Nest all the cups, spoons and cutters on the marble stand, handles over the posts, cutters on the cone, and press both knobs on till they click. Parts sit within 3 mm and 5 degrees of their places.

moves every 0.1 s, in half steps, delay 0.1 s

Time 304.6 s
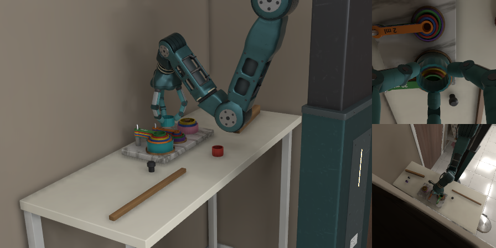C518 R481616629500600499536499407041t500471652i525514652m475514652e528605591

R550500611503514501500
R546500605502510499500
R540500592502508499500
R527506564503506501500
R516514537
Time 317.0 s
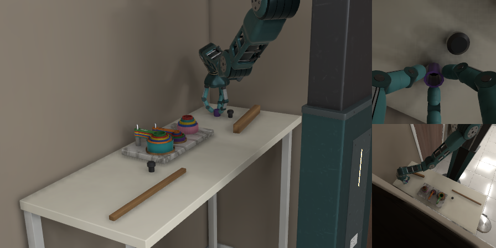C518 R526640721500600500456500410026t500479652i518511652m482511652e536578641

Rt500505498i494496497m506496497
Rt500508497i490494495m510494495
Rt500508497i490494495
R500496500
R500482500
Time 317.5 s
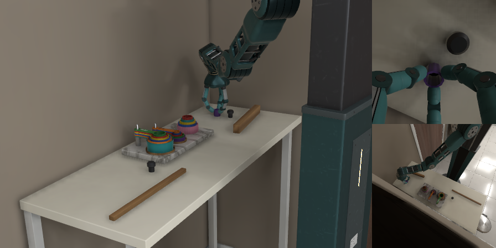C518 R526640721500600500456500410022t500480652i517510652m484509652e536579641

R499464498
R497440492
R489420481
R475418454
R461432427500496500500
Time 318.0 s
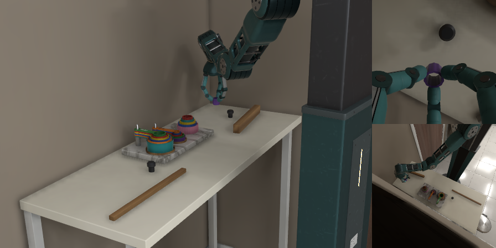C518 R524625718500600500456500410022t500480652i517510652m484509652e535580640

R449460406499492498500
R445482397497488499500
R443496393497484499500
R443500393497480499500
R445502392497480499500
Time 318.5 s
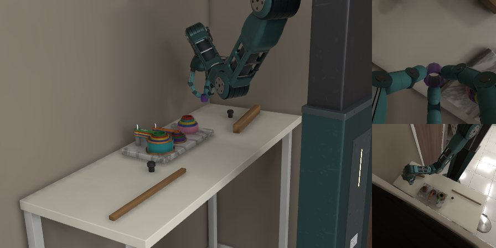C518 R510617692500600501465501406022t500480652i517510652m484509652e531591626

R445502392497482499500
R448502400497484499500
R453502415498488501500
R467506438498492501500
R480510460
